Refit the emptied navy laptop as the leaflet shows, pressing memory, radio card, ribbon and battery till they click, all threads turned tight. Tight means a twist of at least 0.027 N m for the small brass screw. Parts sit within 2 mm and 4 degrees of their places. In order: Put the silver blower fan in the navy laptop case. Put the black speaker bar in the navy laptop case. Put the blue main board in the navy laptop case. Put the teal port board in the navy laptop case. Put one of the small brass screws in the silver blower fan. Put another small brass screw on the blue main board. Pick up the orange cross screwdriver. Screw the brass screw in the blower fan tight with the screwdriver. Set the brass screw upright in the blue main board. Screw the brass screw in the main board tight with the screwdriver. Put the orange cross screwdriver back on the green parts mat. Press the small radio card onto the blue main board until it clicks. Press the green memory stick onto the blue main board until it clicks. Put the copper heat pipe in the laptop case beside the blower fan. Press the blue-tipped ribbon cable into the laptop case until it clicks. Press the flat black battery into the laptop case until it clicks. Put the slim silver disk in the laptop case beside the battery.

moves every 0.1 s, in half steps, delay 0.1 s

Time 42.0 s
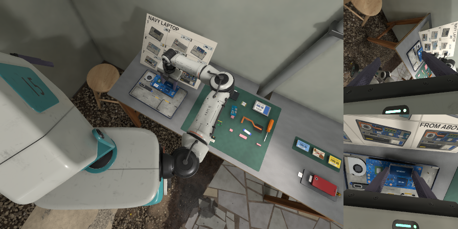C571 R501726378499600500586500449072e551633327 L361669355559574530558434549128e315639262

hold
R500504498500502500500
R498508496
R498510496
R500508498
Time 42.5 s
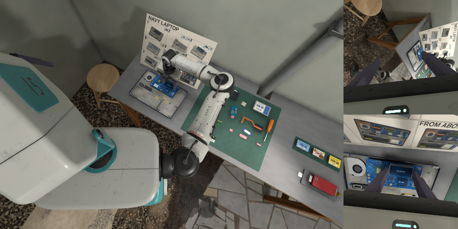C571 R501727378499600500585500448072e551634327 L361669355560574530558434549128e315639262

R502506500
R500506500
R500508500
R500508500
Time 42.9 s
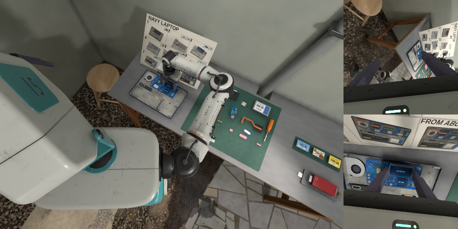C571 R501729377499600500585501448072e550634327 L361669355559574530558434549128e316639262

R500504500
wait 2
R500502500500500500510
R500502500500500500505
hold
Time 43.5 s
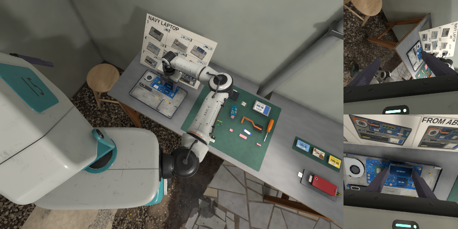C571 R501730377500600500585500448072e550635327 L361669355559574530558434549128e316639262

hold
hold
hold
R500496500
R500484500
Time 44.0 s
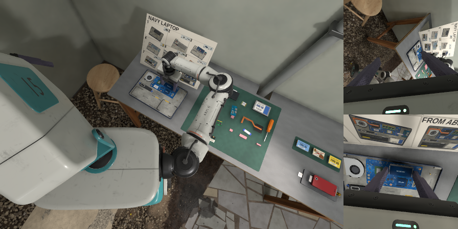C571 R501730378500600500585500448077e550635327 L361669355559574530558434549128e316639262

R510470497500492500500
R527456490500476500500
R553460481500462500500
R580476473500454500500
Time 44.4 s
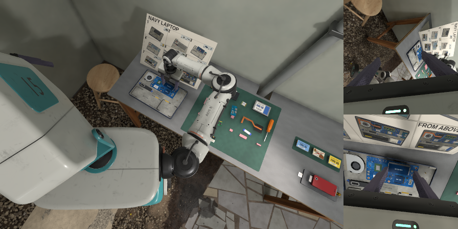C571 R504724376500600500590500456077e553632325 L360669355560574530557434549128e315639262

R596490463500452500500
R600496462500452500500
R598500462498452500500e562494435
R598502462498452500500
